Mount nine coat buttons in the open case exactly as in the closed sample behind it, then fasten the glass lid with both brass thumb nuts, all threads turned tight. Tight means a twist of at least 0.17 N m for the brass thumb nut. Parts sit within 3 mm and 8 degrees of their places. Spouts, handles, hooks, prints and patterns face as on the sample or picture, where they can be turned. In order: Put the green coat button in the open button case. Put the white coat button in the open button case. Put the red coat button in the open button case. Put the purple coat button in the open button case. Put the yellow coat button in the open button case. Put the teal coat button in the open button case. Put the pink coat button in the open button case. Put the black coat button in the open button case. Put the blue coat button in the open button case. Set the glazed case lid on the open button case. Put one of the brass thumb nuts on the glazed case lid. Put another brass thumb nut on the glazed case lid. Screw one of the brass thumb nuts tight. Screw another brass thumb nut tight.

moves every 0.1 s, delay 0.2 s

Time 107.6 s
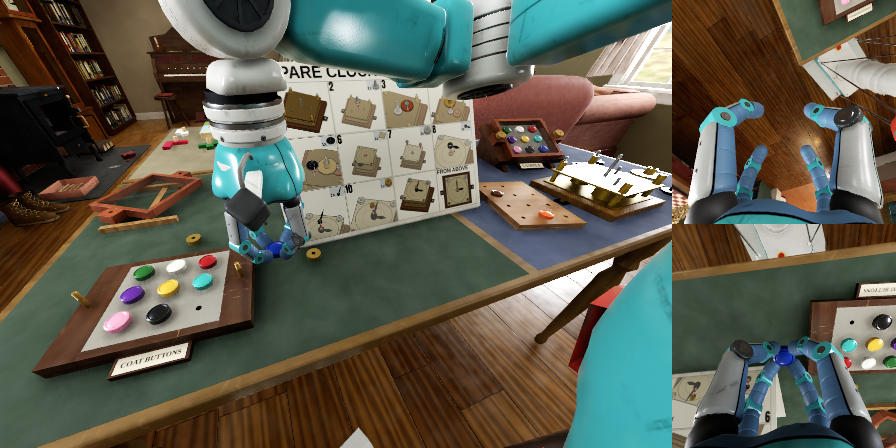C537 R479541301500600500416500554018t500485622i515500623m500516623r484500622e539495335 L391481241500600500580500560061t500537623i537500623m500463623r463500623e377444172 E463537

R463512485500498501500
R477516490
R491516495501498501500
R498509498
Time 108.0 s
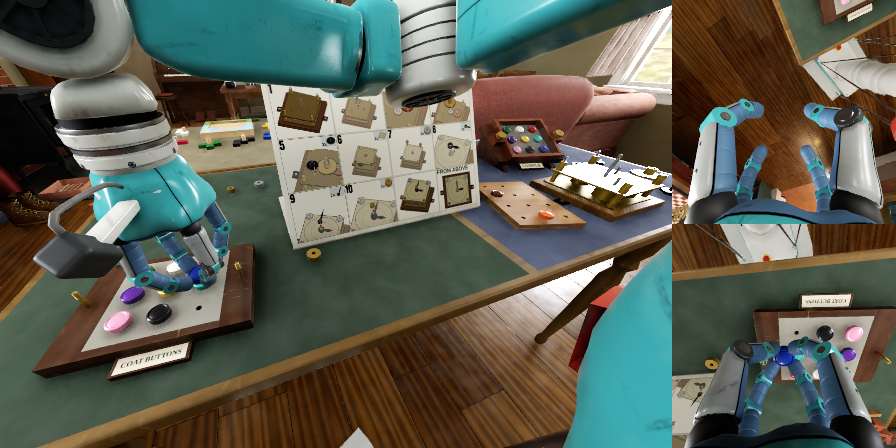C537 R461545294501600500414501551018t500485622i515500623m500516623r484500622e525496327 L391481241500600500580500560061t500537623i537500623m500463623r463500623e377444172 E463537

hold
R501499500
hold
hold
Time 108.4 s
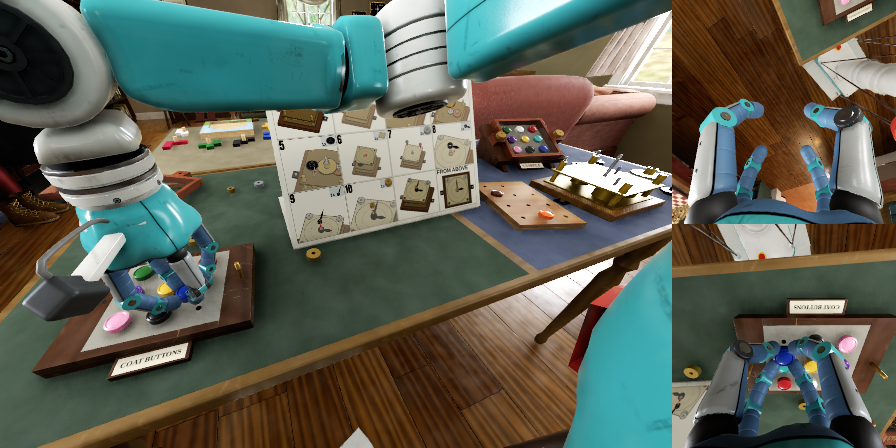C537 R460549294500600501414500550018t500485622i515500623m500516623r484500622e525498326 L391481241500600500580500560061t500537623i537500623m500463623r463500623e377444172 E463537

hold
R500505499
R500512499e501503499
R501512499
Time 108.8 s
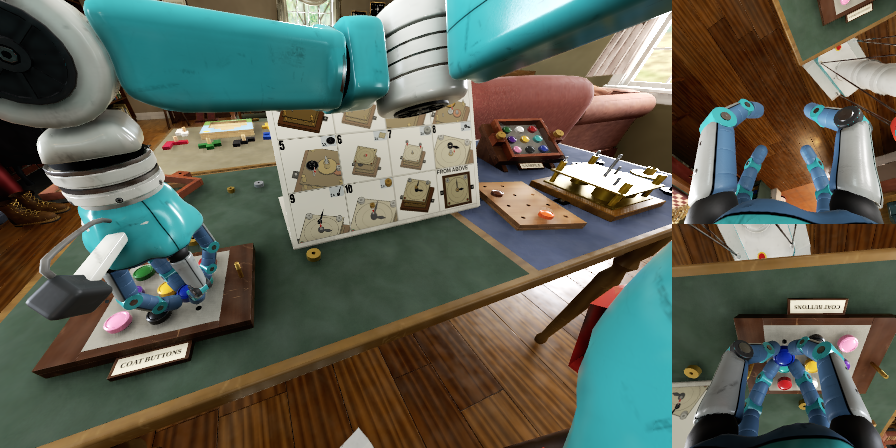C537 R460550294500600501414499550018t500485622i515500623m500516623r484500622e525498326 L391481241500600500580500560061t500537623i537500623m500463623r463500623e377444172 E463537

R501508500
R500507499
R500505499
R500503500
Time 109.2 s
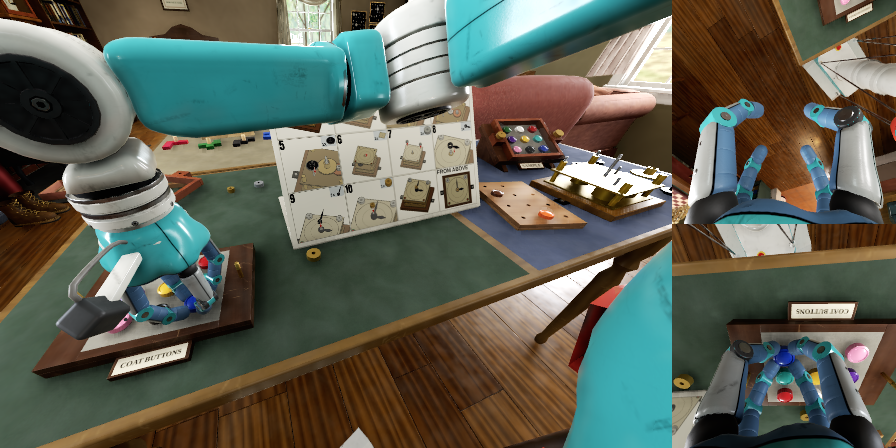C537 R460555294500600501414500550017t500485622i515500623m500516623r484500622e525499326 L391481241500600500580500560061t500537623i537500623m500463623r463500623e377444172 E463537

hold
hold
hold
hold
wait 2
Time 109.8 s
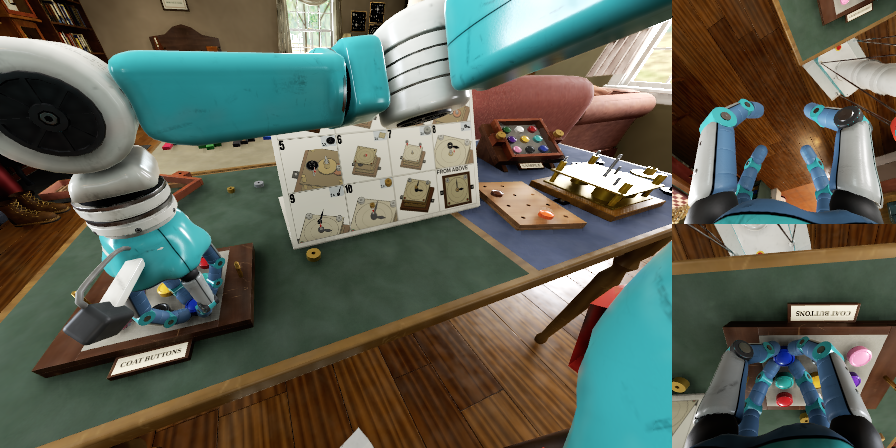C537 R460555294500600501414499550017t500485622i515500623m500516623r484500622e525500325 L391481241500600500580500560061t500537623i537500623m500463623r463500623e377444172 E463537

hold
hold
R501500499
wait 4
R501499500t500511494i483499491m499483491r517499491 L502502502500494500500
Rt500503499i495500498m500495498r505500498 L505506504500488500500
Rt500499500i501500500m500501500r499500500 L508511507500486500500
Rt500498500i502500500m500502500r498500500 L510516510500485500500
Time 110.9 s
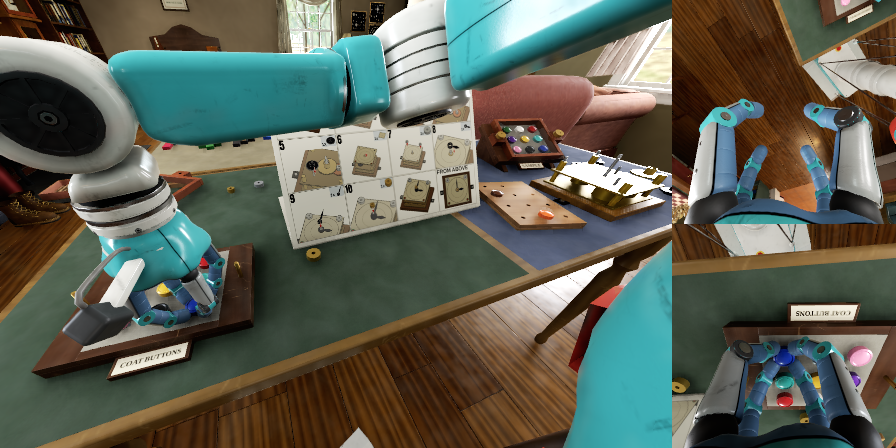C537 R460555294500600501414499550018t500485622i515500623m500516623r484500623e525500325 L392482242500600500577500564061t500537623i537500623m500463623r463500623e377445173 E463537

R501498499t500497500i503500500m500503500r497500500 L513521513500485500500
R500497499t500496500i505500500m500504500r496500500 L515524516500486501500
R500492500t500494500i507500500m500506500r494500500 L516526516500486501500
R501485500t500496500i505500500m500504500r496500500 L516527516500486500500
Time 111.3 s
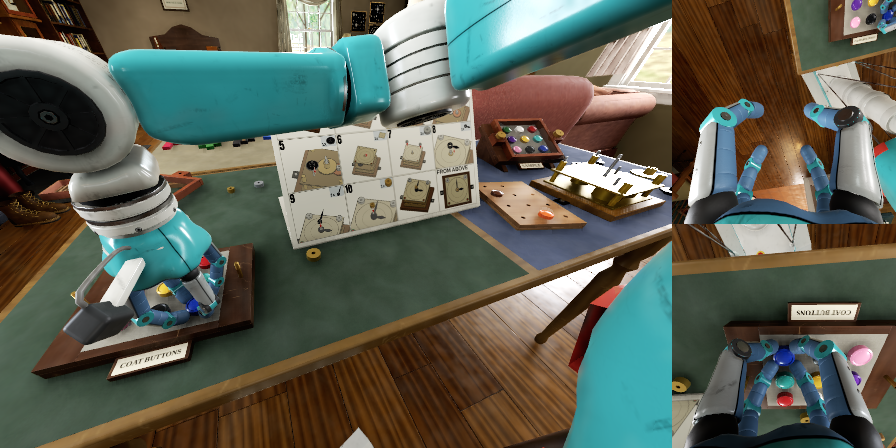C537 R460555294500600501414500550024t500482623i518500623m500519623r481500623e525500325 L397490247500600500561500580061t500537623i537500623m500463623r463500623e376448180 E463537

R503474500500498500500t500490500i511500500m500511500r489500500 L516526516500486500500
R507466500500496500500t500485500i515500500m500515500r485500500 L516526517501486500500
R517463500500495500500 L515526517501485500500
R525464499500494499500 L515525515500485500500e501511521
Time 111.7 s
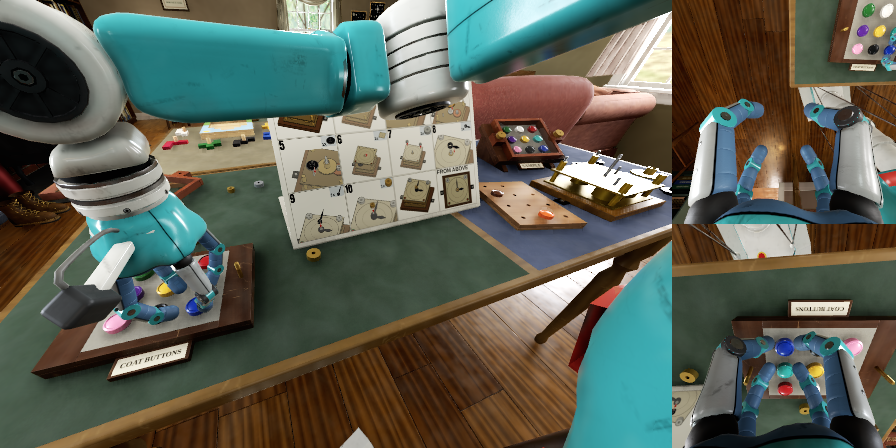C537 R461547294500600501413500549040t500473623i527500623m500527623r473500623e525495328 L404502254500600499542501591061t500537623i537500623m500463623r463500623e375454189 E463537

R528469500500494499500 L513521513500486500500
R526474500500494500500e516482515 L511516511500486501500
R519482499500494500500e510480512 L508511507500486501500
R512489499499495499500e506484508 L505506504501487500500
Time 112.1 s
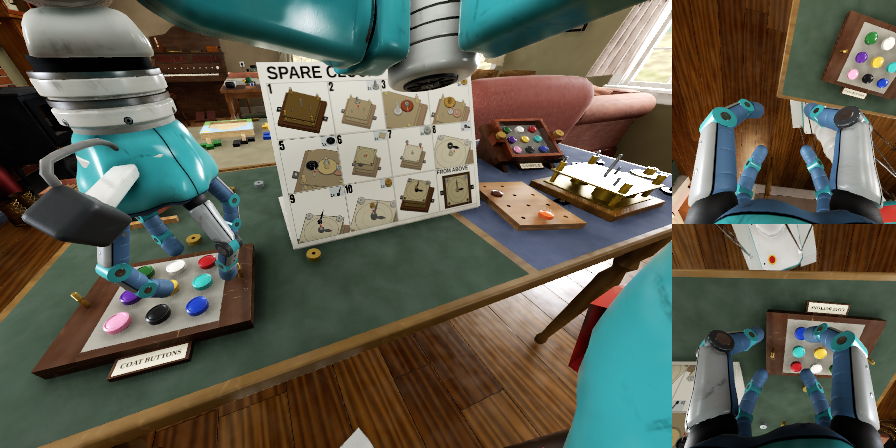C537 R471533294500600500409500541061t500462623i537500623m500537623r463500623e532489334 L409513261500600499522500598061t500537623i537500623m500463623r463500623e375458198 E463537

R506494499 L502503501501492500500
R502497500500499500500 L501500500500497500500
hold
L500498499
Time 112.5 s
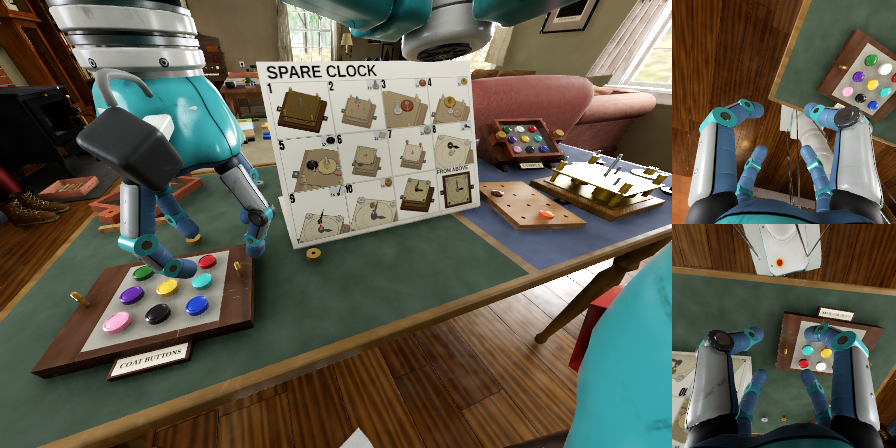C537 R475529294500600500407500536062t500462623i538500623m500538623r462500623e533484336 L411515262500600500507500600061t500537623i537500623m500463623r463500623e376460200 E463537

R501499499
hold
Re499491502
Re498474505
